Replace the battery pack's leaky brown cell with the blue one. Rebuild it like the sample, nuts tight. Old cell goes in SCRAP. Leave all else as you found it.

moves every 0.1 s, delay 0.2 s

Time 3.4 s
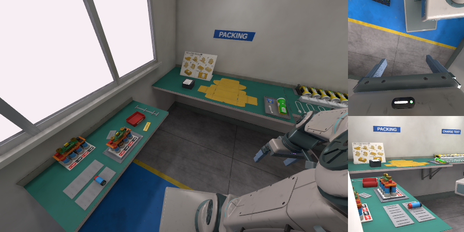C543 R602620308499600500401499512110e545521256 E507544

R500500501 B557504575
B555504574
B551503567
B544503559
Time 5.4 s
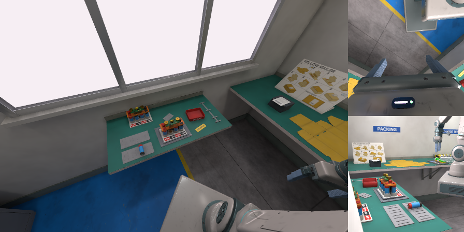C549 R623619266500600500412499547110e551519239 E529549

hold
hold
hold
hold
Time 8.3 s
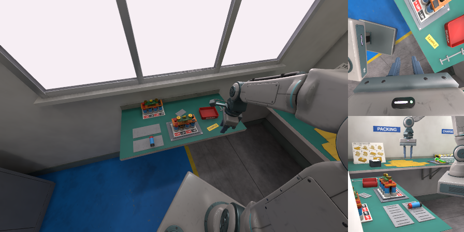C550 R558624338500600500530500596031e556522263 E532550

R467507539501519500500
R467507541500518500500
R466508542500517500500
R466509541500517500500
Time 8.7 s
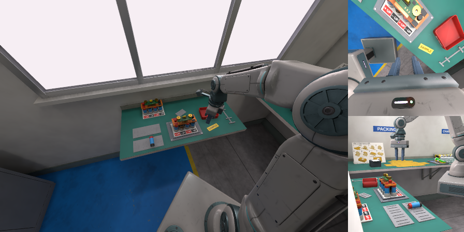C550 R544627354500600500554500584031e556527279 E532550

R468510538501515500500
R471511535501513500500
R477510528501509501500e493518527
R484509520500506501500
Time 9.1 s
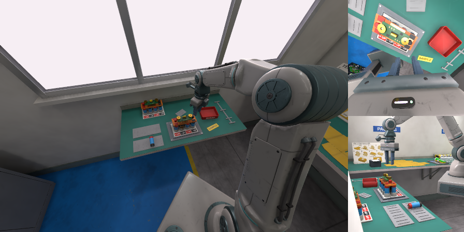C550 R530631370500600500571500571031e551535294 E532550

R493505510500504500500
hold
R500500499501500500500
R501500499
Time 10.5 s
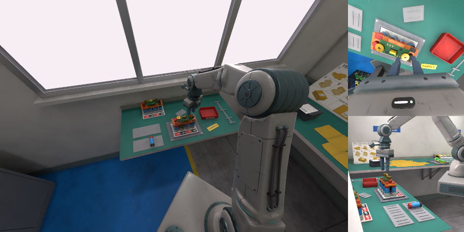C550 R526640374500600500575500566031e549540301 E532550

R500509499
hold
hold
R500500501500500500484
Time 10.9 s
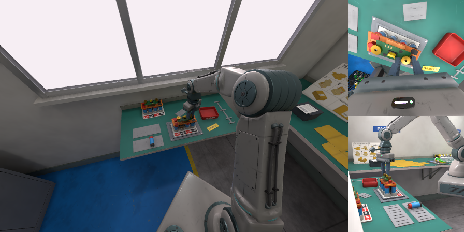C550 R526645374500600500575500566031e549541302 E532550

hold
hold
hold
hold
hold
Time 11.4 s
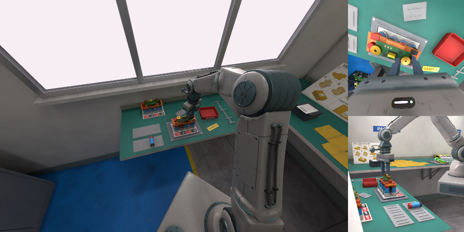C550 R526645374500600500575500566026e549541302 E532550

hold
hold
R500499500500485500500
R500499500500469500500
R500499500500456500500
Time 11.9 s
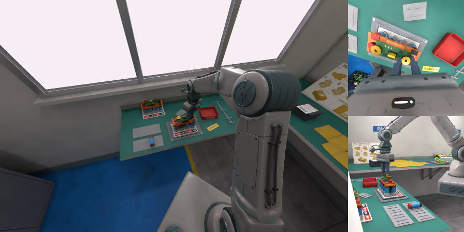C550 R526645374500600500570500571023e550541303 E532550

R500499500500448501500e519503504
R500499499500443501500
R500499499500442501500
R500499499501442500500
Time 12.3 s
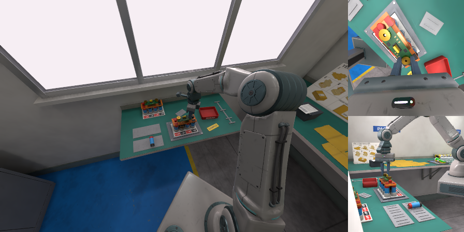C550 R526645374500600500507500600023e556543304 E532550

R500499499501442500500e519507504
R500499499500442500500
R500499499500442501500
R500499499500442501500
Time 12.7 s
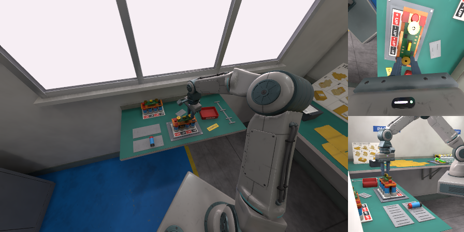C550 R526645374501600500431500572023e563545305 E532550

R500498499500443501500
R500498499500443500500e520511505
R499498499501442500500
R500498500501442501500
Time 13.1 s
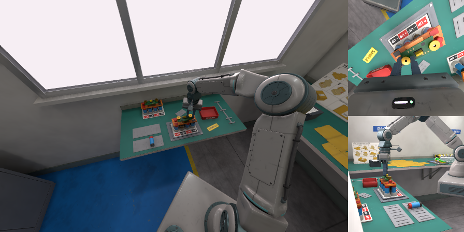C550 R526645374501600500400501499023e570549307 E532550

R500498500500442501500
R500498500500442500500e518514506
R500498499501442500500
R500498499501443500500
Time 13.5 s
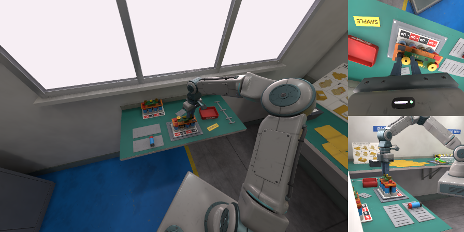C550 R526645374500600500434500425023e578554310 E532550

R500498499501443500500e516516506
R500498500501442500490
R500498500501442501500
R500498500501442501500e514517505
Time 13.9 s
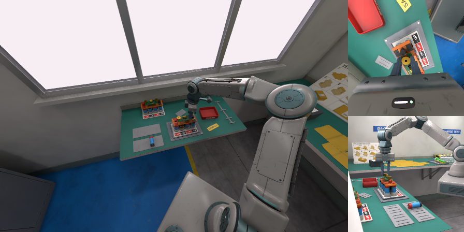C550 R526645374501600500510500401023e584561312 E532550

R499498500501442500500
R499498500501442500500e512518505
R500497500501442501500
R500498499501442501500
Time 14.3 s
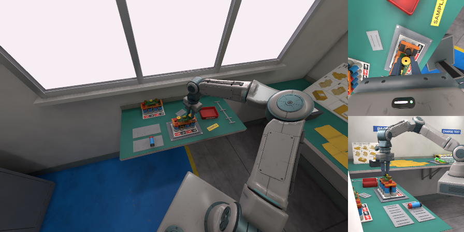C550 R526645374501600500580499440023e589568315 E532550

R500497499501444501500e510516504
R500497499501451501500
R500498500501461501510
R499498499500477501508
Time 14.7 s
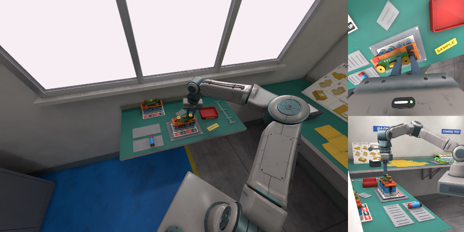C550 R526645374500600500599500514023e593574316 E532550

R500499499
R500500500500499500500
R500500500500503500500
R500500499500515500500e499498500
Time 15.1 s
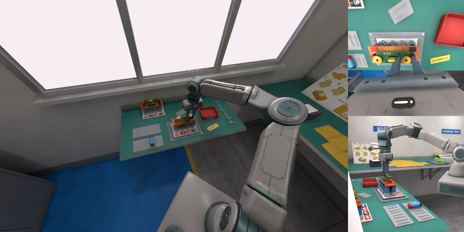C550 R526644374500600500594500534031e594575317 E532550

R500500500500529500500
R500500500500543500500
R500500500499552500500e492485496
R500500500499557500500
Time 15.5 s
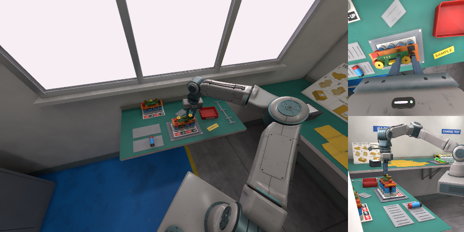C550 R526644374500600500600500497031e592573316 E532550

R500500500499558500500e491485495
R500500499499558500500
R500500500499558500500
R500500500499558500500e488483495
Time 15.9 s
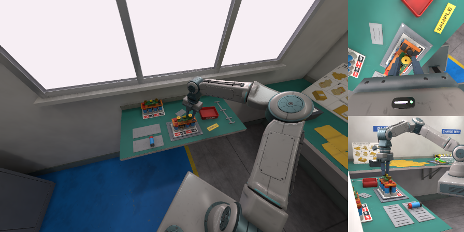C550 R526644374500600500566500425031e588566314 E532550

R500500500499557500500
R501500500499557500500
R500499500500558499500e485484494
R500499500500558499500
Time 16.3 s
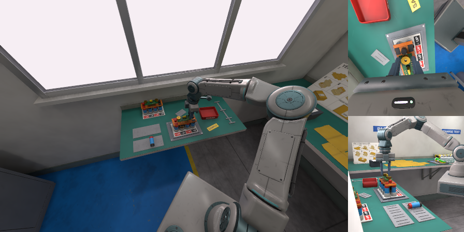C550 R526645374500600500490500401031e583559312 E532550

R500501499499558500500
R500500500499558501500
R500500500499557500500e484488495
R500500500499557500500
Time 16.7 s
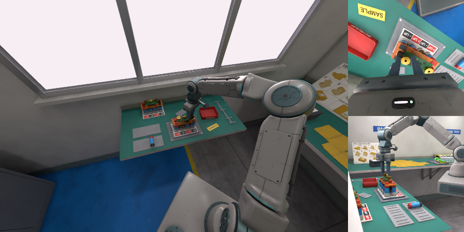C550 R526645374500600500419500441031e576552309 E532550

R500500500500558500500
R500500500500558500500e483489494
R500500499499558500500
R501500500499557500500
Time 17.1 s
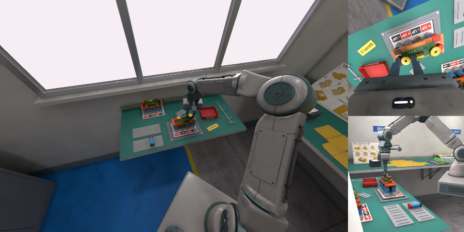C550 R526644374500600500402500519031e569548307 E532550

R500499500500557500500e483492495
R500500500500558500500
R501501500499558500500
R500500500499558500500
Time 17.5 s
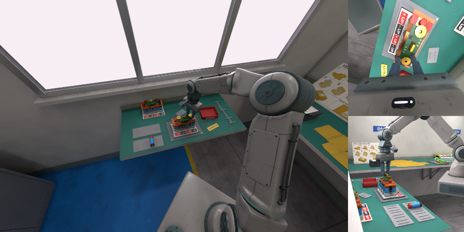C550 R526644374500600500448500585031e562544305 E532550

R500500500500557500500e484495496
R501500500500557499500
R501500500499556500500
R500499500500549500500
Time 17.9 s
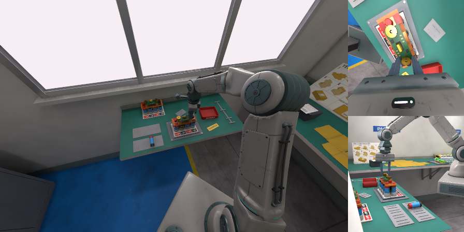C550 R526645374500600500527500596031e554542303 E532550

R500500499500539500500
R500500499500523500500e496499499
hold
hold
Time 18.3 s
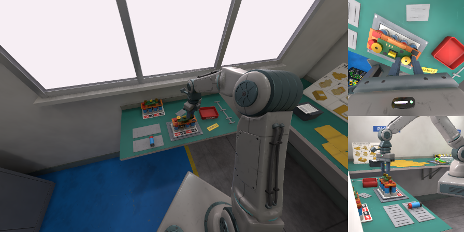C550 R526644374500600500574500567031e550541302 E532550

R500500500500500500488
hold
hold
hold
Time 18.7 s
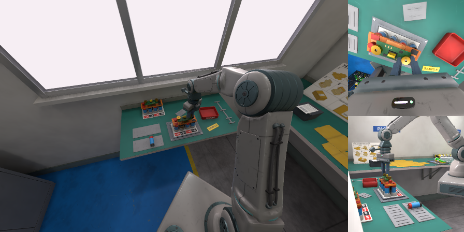C550 R526644374500600500575500566024e550541302 E532550

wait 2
R500500500500485500500
R500500500500469500500
R500500500500455500500
R500500500501448500500
R500500500501444500500e518504504
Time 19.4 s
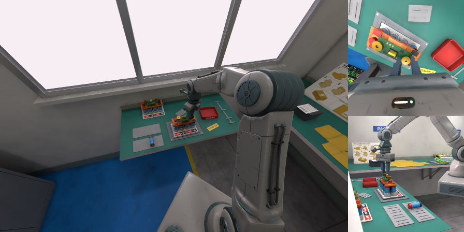C550 R526644374500600500553500584024e553542303 E532550

R499500500500442500500
R499500499500442500500
R499500499500442501500
R499499499500442501500e520507505
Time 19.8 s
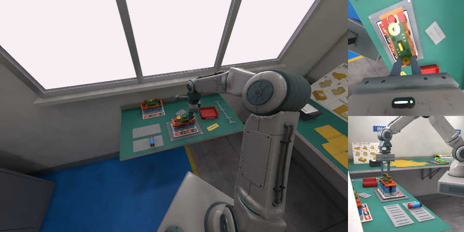C550 R526645374500600500476500597024e559544305 E532550

R499499499500442500500
R500499499501442500500
R500499499500443501500
R500499499500443501500e521512505
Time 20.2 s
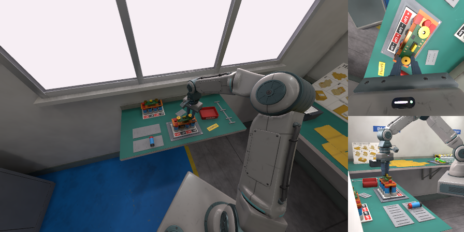C550 R526645374501600500412500548024e567547306 E532550

R500499499500442500500
R500499499501442500500
R500499499501442500500e519513506
R500499499500442500500
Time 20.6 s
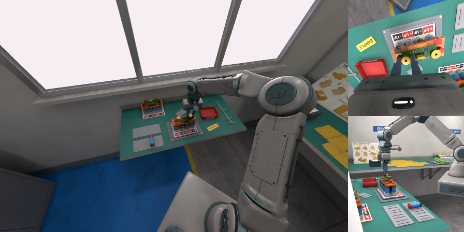C550 R526645374500600500405500468024e574551308 E532550

R500499499500443500500
R500499499500443500500
R500499500500442501500e517517506
R500498500500442501500
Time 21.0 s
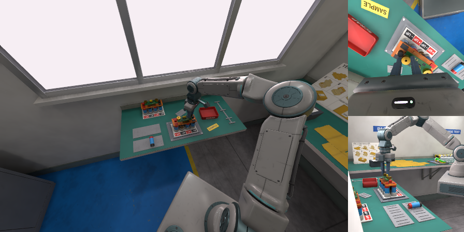C550 R526645374501600500459500409024e581557311 E532550

R500498500501442501500e516518506
R500498500501442500500
R500498500501442500500
R500498500501443500500e512518505
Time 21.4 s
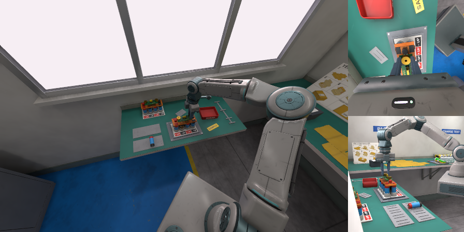C550 R526645374500600500540500408024e587564314 E532550

R500498500501443501500
R500499500501442501500
R500499500501443501500e509516504
R500499500501451501500
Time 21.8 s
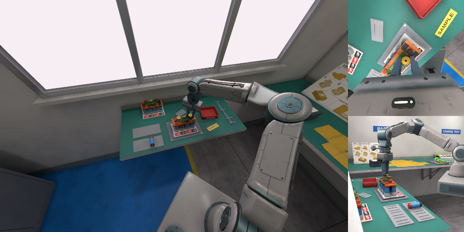C550 R526644374500600499594499467023e591571316 E532550

R500499500501461501510
R499499500501477501508
hold
R500501499500499500500
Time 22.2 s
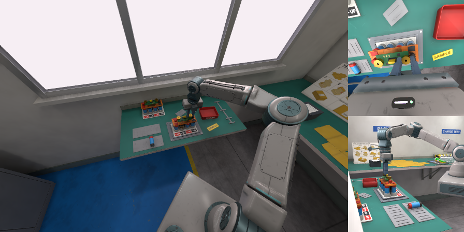C550 R526644374500600500595500531032e594575317 E532550

R500501499500502500500e501503501
R500500500500514500500e500499500
R500500500500529500500
R500500500499544500500
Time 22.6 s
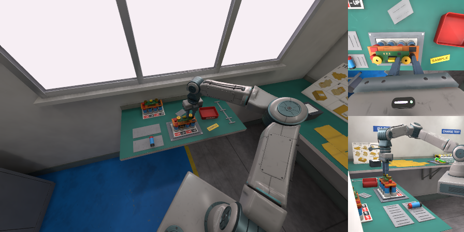C550 R526644374500600500595500531031e594576317 E532550

R500500499499553500500e492486496
R500499500499557500500
R500500500499558500500
R500499500499558500500e490483495
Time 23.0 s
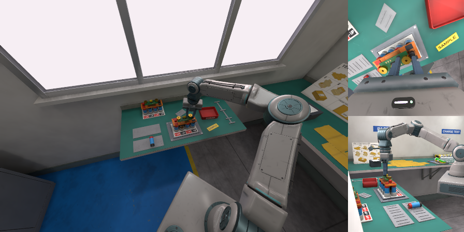C550 R526644374500600500595500467031e591570315 E532550

R500500500499557500500
R501500500499557500500
R500500500500558499500e487483494
R500500500500558499500
